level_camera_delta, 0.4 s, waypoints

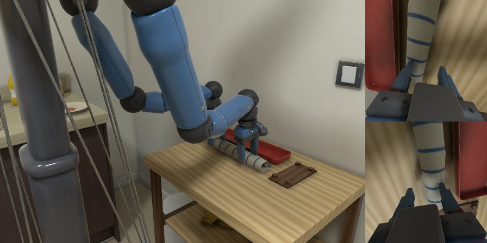R 236 507 994, 8 100 6, 81 -10 58, 57. L 133 507 1136, 8 99 6, -81 10 -58, 57. Base. Camera 559, -1 35 94, 100 2 0

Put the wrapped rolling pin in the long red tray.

R528524520516500478480 L526524520516500478480 B500500500
